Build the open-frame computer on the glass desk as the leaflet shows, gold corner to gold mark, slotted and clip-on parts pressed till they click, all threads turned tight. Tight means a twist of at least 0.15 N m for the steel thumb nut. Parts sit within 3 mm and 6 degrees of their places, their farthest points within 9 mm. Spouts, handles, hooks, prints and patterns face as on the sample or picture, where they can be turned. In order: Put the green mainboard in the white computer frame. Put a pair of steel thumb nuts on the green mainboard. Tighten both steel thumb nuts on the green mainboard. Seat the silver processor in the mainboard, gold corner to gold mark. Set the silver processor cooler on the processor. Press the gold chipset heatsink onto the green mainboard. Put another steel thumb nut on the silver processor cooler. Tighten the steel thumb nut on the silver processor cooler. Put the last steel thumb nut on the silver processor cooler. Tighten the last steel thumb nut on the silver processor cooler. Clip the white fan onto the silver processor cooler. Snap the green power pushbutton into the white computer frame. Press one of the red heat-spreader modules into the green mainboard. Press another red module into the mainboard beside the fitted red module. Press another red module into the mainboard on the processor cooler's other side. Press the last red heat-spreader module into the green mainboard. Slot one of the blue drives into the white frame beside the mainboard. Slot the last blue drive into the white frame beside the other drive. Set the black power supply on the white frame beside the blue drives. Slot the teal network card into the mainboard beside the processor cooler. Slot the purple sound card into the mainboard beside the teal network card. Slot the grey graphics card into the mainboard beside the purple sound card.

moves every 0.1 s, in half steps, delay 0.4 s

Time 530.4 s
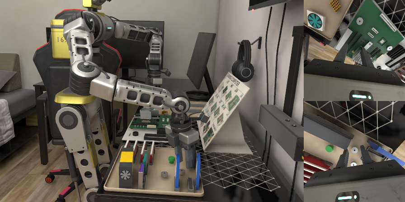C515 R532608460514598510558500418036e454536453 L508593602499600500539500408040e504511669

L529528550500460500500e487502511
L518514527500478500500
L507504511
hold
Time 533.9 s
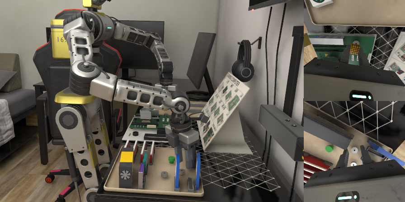C515 R532608460514598510558500418036e454536453 L523602601500600501596500473024e505518664

L499524458500494498500
L499520482498496498500
L500512496498498500500
hold
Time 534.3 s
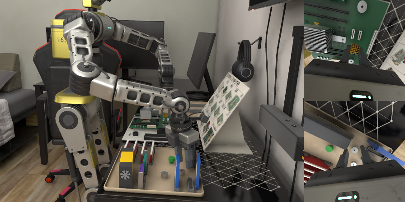C515 R532608459514598510557500418036e454536453 L522604577500600501599500488024e512524644

hold
hold
R498506500 L498504502
R496514500 L498510504
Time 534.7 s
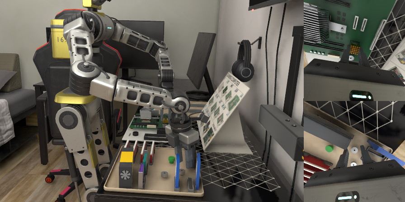C515 R532608460514598510558500418036e454536453 L522608571500600500600500492024e512528638

R496522500 L498514502
R498526500 L500512502
R498522500 L500510500
R498514500 L500506502502500500500
hold
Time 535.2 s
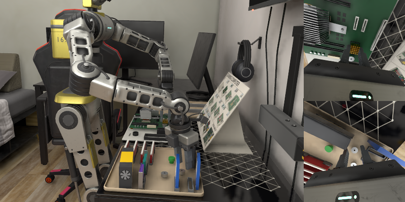C515 R532609459514598510557500418036e454537453 L521609572500600500600500492024e512528638

L500504500
R500500500500500500464
hold
hold
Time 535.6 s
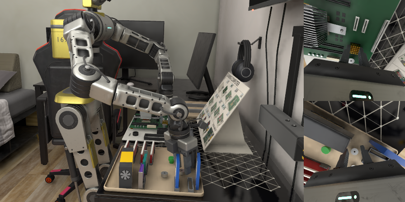C515 R531613459514598510558500418036e454539454 L521611572500600500600500492024e511529638

hold
hold
hold
L500508502
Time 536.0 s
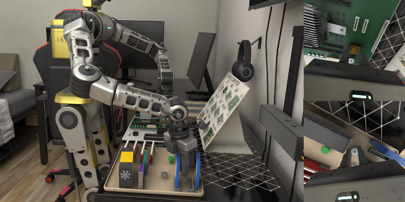C515 R531614459514598510558500418020e454539454 L521611572500600501600500492024e511529638

L500514502
L500524502
L498532502
L498538502
L498542502
L500542502
hold
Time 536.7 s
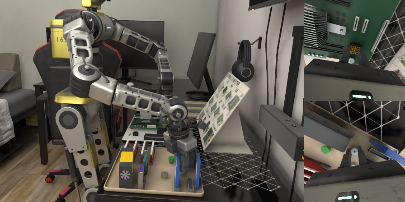C515 R531613459514598510558500418020e454539454 L522611571500600501600500492024e511529637

hold
L500544502
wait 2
L500532502
L500520502
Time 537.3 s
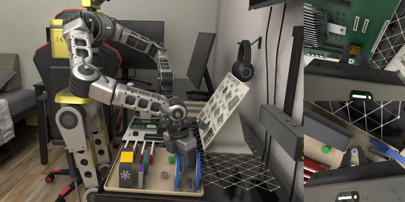C515 R531613460514598510558500418020e454539454 L521611571500600501600500492024e511529637

L500508502
L500498502
L500496502
hold
hold
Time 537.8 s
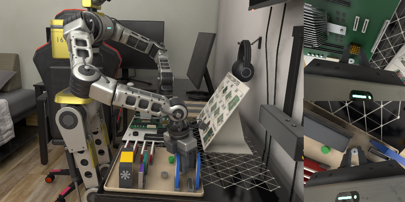C515 R531614459514598510558500418020e454539454 L521611571500600501600500492024e511529637

L500498502
R500500500 L500500502500500500510
R500488500
R500472504500498500500
R495458518498494500500 L500488500
R487452537498488500500 L500472500
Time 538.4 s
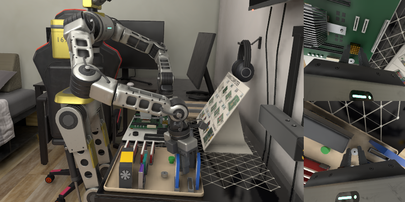C515 R531614459514598510558500418020e454539454 L521611571500600500600500492024e511529638

R475460568498478502500 L500448504500502500500
R467476594498470502500e491488491 L499434512500508500500
R462486610498466502500 L501446538500522500500
R462488616500464502500 L501468566500538502533e496460562
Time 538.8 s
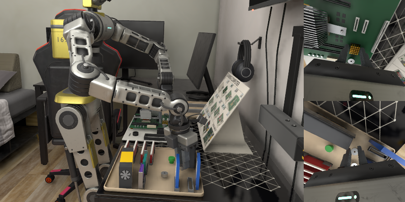C515 R531608461514599510559500419020e453536452 L521610572500600500600500492034e511529638

R460490619500464502500 L501492594500554502500
R460490615500464502500 L502508612500564500500
R460488615500464502500 L496516620500568500500
R462488616500464502500 L484516617500568500500
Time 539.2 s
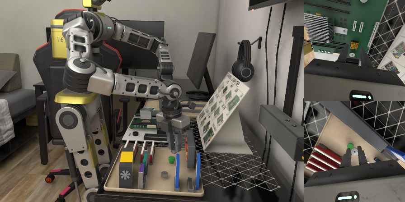C515 R524602479512599510574498433020e451534450 L521598575501600500599499484034e513522644

R466490616500462502500 L468514612500564500500
R474490616500462502500 L454514609502560500500
R486490619500462502500 L446514607502560500500
R495488622502462500500 L445514604500558500500e421474573
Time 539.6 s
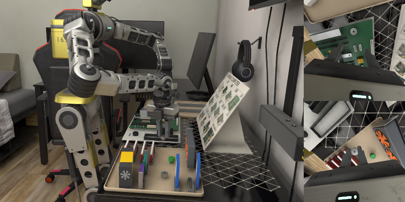C515 R515599504507599512589499455020e454539454 L521598598500600500582500443067e506516663

R504488621502462500500 L449518593500550500500
R506488621502460500500 L459522575500542500500
R506488621502460500500 L473524548502528502500
R506488621504460500500 L486520523502514502500
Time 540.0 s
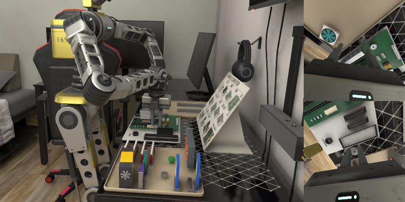C515 R510597530502599513598500482020e464548465 L512601622501600500548500412067e492511682

R508488619504462500500 L495512508500504500500
R506492615504464500500 L500504502
R503504594504470500500
R503518568504476500500
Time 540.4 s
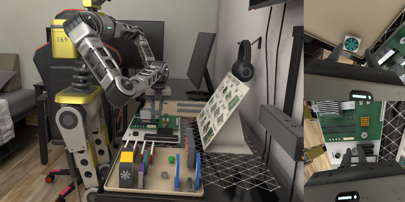C515 R510594556498599514599500512020e479553485 L503606638500600500519500402067e478508691

R503524538
R501522514502496498500
R498514502
R500506498500500500500
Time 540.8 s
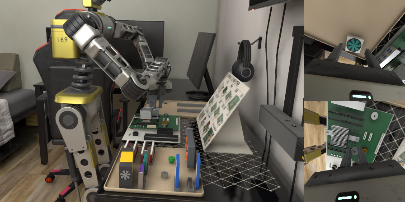C515 R511593580493599515593501537020e489552505 L502607639500600500518500402067e478509692

hold
hold
R500506498
R500512498
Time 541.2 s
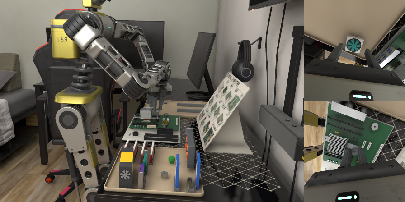C515 R512598585493598516590499543020e489552509 L503607639500600500518500402067e478509692

R502518498498502500500
R502520500
R500518500
R500514500
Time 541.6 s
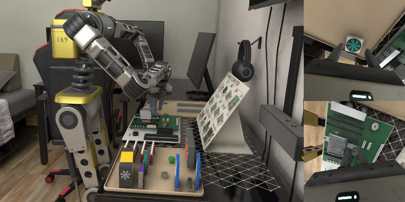C515 R512598585493598516590500543020e489552510 L503607639500600500518500402067e478509692

R500510500
R500508500
R500508500
R500506500
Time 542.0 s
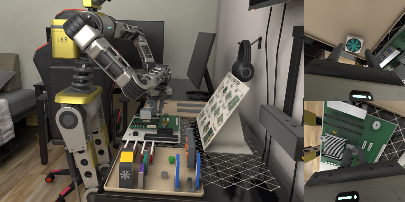C515 R512602585493599515591500542020e488553510 L503607639500600500518500402067e478509692

hold
hold
R500502500500500500510
R500502500500500500509
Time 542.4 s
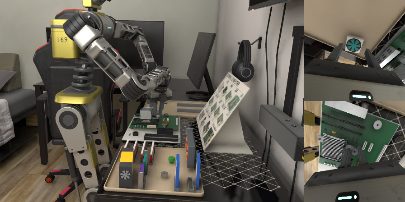C515 R512604585493599515591500542020e487554510 L503607639500600500518500402067e478509692

hold
hold
R500500498498494498500
R502502498496482496500
R502502498493466491500
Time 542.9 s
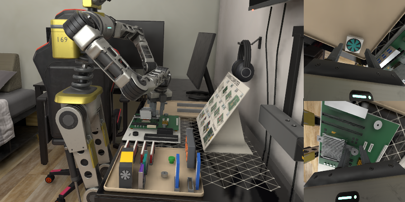C515 R512604585493599515591500542029e487554510 L503607639500600500518500402067e478509692

R502504496487452487500
R502504496485440487500
R500504498487432489500
R500502498490424493500
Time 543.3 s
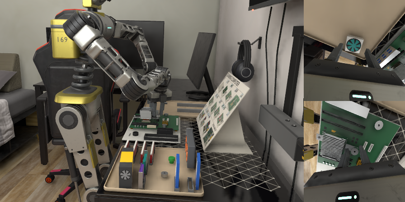C515 R512605584493599514588499548029e488553510 L503607639500600500518500402067e478509692

R502502498496412496500
R502500500498404500500
R500500500500400500500
R498498500500398500500
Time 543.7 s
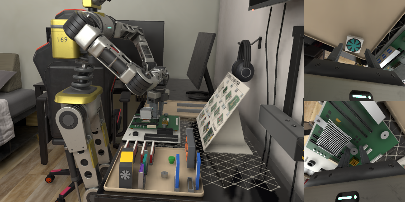C515 R512606584499600502560499580029e492549513 L503607639500600500518500402067e478509692

R500500500500398500500
R500500500500410500500
R500500500500430500500
R500500500502456500471
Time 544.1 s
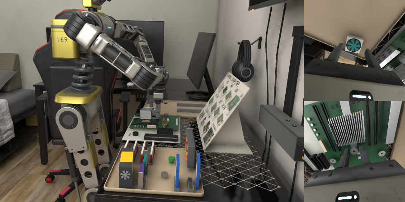C515 R513606584500600500495500600029e497543514 L503607639500600500518500402067e478509692

hold
R500500500500496502500
hold
hold
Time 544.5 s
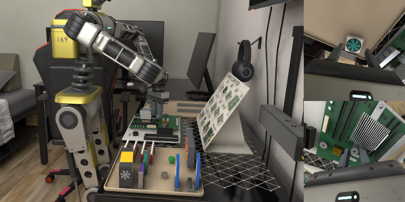C515 R513606583500600500436501576029e500539514 L503607639500600500518500402067e478509692

hold
R500500500500546500500
R500500500500592500500
R500500500500610500500
R500500500500612500500
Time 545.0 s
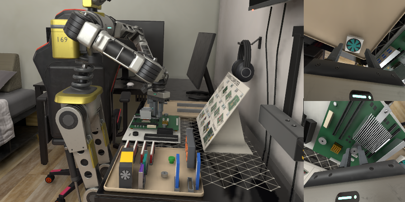C515 R513606584500600500429500571022e500538514 L503607639500600500518500402067e478509692

R500500500500612500500
R500500500500612500500
R500500500500612500500
R500500500500612500500
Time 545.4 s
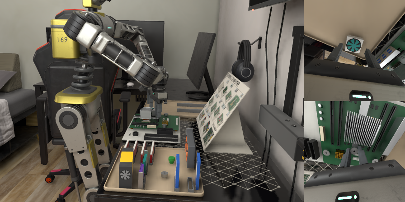C515 R513606584500600500475500597022e498542514 L503607639500600500518500402067e478509692

R500500502500612500500
R500500502500612500500
R500500502500612500500
R500500502500612500500
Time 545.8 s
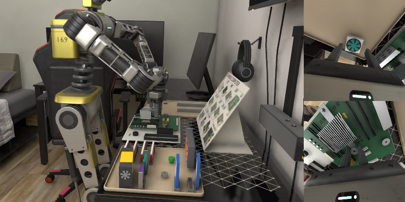C515 R513606583500600500555500583022e493548514 L503607639500600500518500402067e478509692

R500500502500612500500
R500500502500612500500
R502500502500612500500
R502500502500612500500
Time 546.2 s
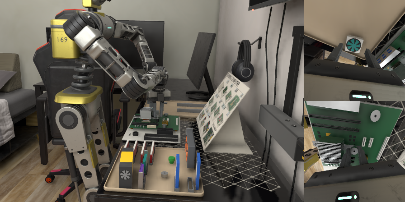C515 R513606583500600500599500515022e487555516 L503607639500600500518500402067e478509692

R502500502500612500500
R502500502500612500500
R502500500500610500500
R502500500500610500500e479508519
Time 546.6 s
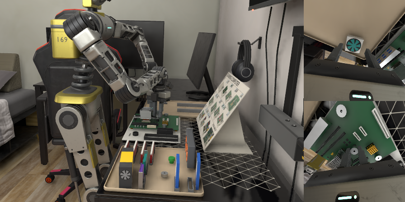C515 R512606583500600500578500437022e479560520 L503607639500600500518500402067e478509692

R502500500500612500500e493502508
R502500500500612500500e500500502
R502500500500612500500e502500500
R502500500500612500500e504498498
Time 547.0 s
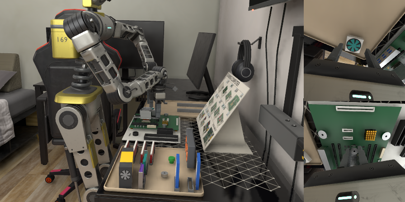C515 R512606583500600500506500400022e471565526 L503607639500600500518500402067e478509692

R502500500500612500500e504498496
R502500498500606500500e498500502
R500500498500576500500e498500502
R500500498500542500510e506498496
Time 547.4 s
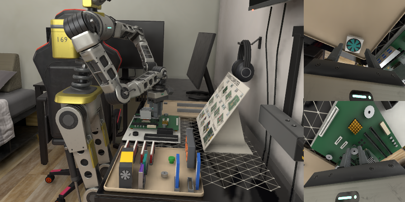C515 R512606584500600500431500428022e470565527 L503607639500600500518500402067e478509692

R500500498500516500508
hold
R500498502
hold
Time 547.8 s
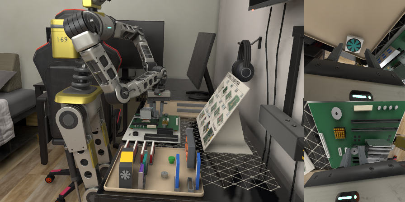C515 R512606584500600500400500492022e469565527 L503607639500600500518500402067e478509691

hold
hold
R500500500500456500500
R500500500500412500500
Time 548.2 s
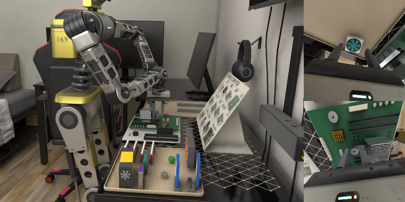C515 R513606583500600500400500500030e470565527 L503607639500600500518500402067e478509691

R500502500500394500500e540480471
R500500500500392500500
R500500500500392500500
R498500500500392500500
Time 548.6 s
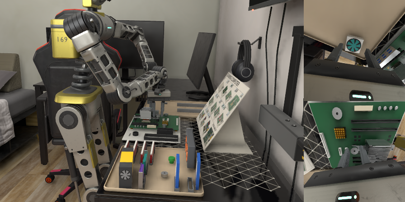C515 R513606584500600500403500478030e471565526 L503607639500600500518500402067e478509691

R500500500500392500500
R500500500500394500500e537472481
R500500500500394500500
R500500498500392500500
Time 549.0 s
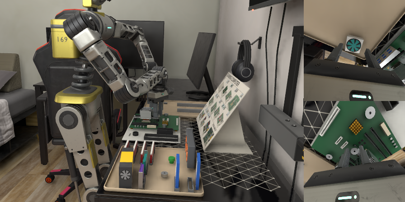C515 R513606584500600500448500415030e479560520 L503607639500600500518500402067e478509691

R500498500500392502500
R500500500500392500500
R502500500500394500500
R500500500500394500500
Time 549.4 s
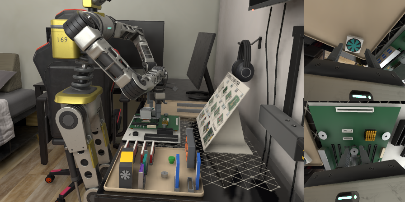C515 R513606584501600500525500403030e487555516 L503607639500600500518500402067e478509692

R500500500500392500500
R500500500500392500500e524466496
R500498500500392500500
R500500500500392500500
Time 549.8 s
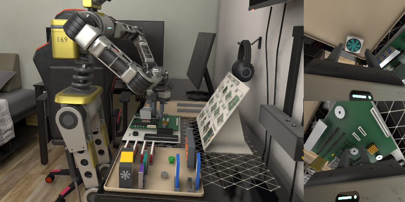C515 R513606583500600500587500450030e492549514 L503607639500600500518500402067e478509692

R500500502500392500500
R500500502500392500500
R500500500500392500500
R500500500500392500500
